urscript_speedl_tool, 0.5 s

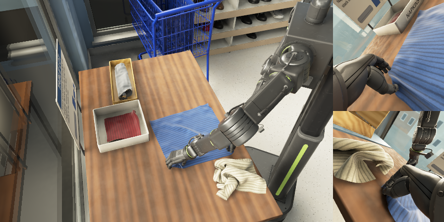R 270 1089 734, -12 96 -26, -78 -26 -57, 0, tips 12 31 105, 16 41 105, 3 40 106, -10 38 102, -23 40 92. L 13 1084 668, -2 100 1, 99 2 -13, 42, tips 13 -12 104, 18 -67 105, 3 -66 105, -10 -67 102, -23 -69 92. Base. Camera 1906, -2 74 68, 100 3 0

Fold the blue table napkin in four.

speedl(in_tool([0.000, 0.000, 0.000, 0.00, 0.00, 0.00]), a=5) # right
rq_move(254) # right
set_thumb([0.000, 0.000, 0.000]) # right
set_index([0.000, 0.000, 0.000]) # right
set_middle([0.000, 0.000, 0.000]) # right
set_ring([0.000, 0.000, 0.000]) # right
set_little([0.000, 0.000, 0.000]) # right
speedl(in_tool([-0.001, 0.001, 0.015, 0.00, 0.00, 0.00]), a=5) # left
rq_move(122) # left
set_thumb([0.000, 0.000, 0.000]) # left
set_index([0.000, 0.000, 0.000]) # left
set_middle([0.000, 0.000, 0.000]) # left
set_ring([0.000, 0.000, 0.000]) # left
set_little([0.000, 0.000, 0.000]) # left
set_base([0.000, 0.000, 0.000])
